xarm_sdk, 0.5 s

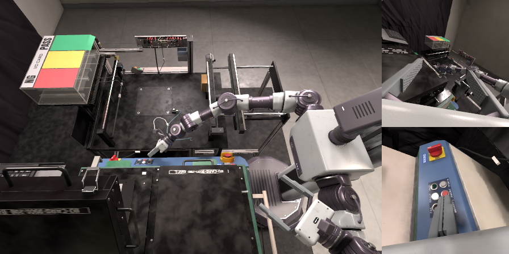R 845 -81 161, 76 46 -45, 0 -69 -72, 0. L 361 211 636, 69 -71 -17, -72 -70 -1, 104. Camera 604 317 1264, 0 -46 -89, -100 2 -1
right.set_servo_cartesian([845.0, -80.6, 160.8, -121.9, -32.1, -40.5])
right.set_gripper_position(0)
left.set_servo_cartesian([361.4, 211.3, 635.8, -175.5, -80.0, -50.4])
left.set_gripper_position(850)

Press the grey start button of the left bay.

right.set_servo_cartesian([822.8, -119.4, 198.0, -121.7, -32.2, -40.8])
right.set_gripper_position(388)
left.set_servo_cartesian([361.1, 210.7, 635.9, -175.1, -80.0, -50.8])
